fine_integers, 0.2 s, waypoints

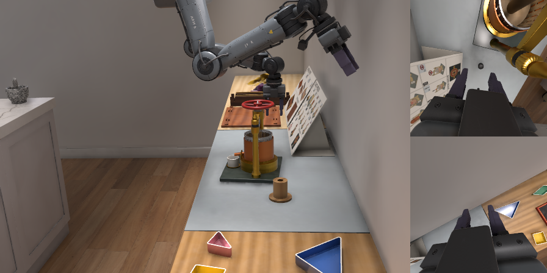R 530 -404 515, 52 -17 -84, -31 -95 0, 43. L 321 260 212, -1 0 -100, -100 2 1, 49. Base. Camera 300 -1762 758, -14 94 -30, 99 13 -5
53016,-40412,51502,28935,-4650,8543,4251,32120,25964,21240,21925,-22391,-60,4947,0,0,0

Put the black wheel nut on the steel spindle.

53028,-40398,51516,29032,-4685,8456,4251,30497,30798,13240,25105,-18827,-82,4947,52,-13,-8
